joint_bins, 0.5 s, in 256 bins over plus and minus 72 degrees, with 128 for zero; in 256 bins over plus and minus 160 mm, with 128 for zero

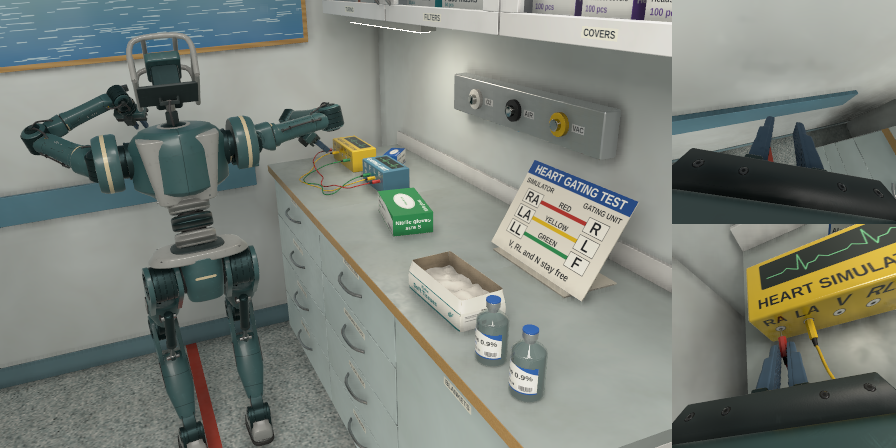R joints -7 97 -1 107 -129 93 115, 373 -616 56, 5 -71 -70, -99 4 -10, 10. L joints 101 40 -74 114 -109 77 51, 510 74 223, 66 -31 -68, -43 -90 0, 28. Torso joints 319. Base. Camera -1877 180 722, 87 -32 -39, -37 -93 -6

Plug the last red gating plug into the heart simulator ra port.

133 130 122 126 130 125 127 0 128 128 128 128 128 128 128 64 128 128 128 128
